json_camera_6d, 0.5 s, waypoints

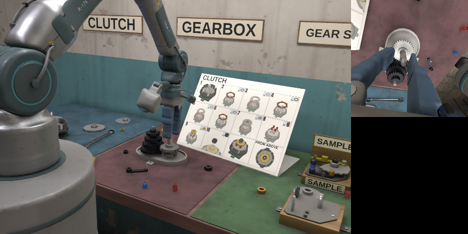R -25 60 1166, -7 98 20, -46 14 -88, 36. Base. Camera 497, 2 -96 -29
{"arm": {"position": [-0.025, 0.060, 1.166], "rotation": [0.883, 0.155, -0.443, -0.463, 0.140, -0.875], "gripper": 0.036}, "base": [0.000, 0.000, 0.000]}

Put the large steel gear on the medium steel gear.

{"arm": {"position": [0.028, 0.007, 1.098], "rotation": [0.879, 0.156, -0.450, -0.470, 0.138, -0.872], "gripper": 0.036}, "base": [0.000, 0.000, 0.000]}
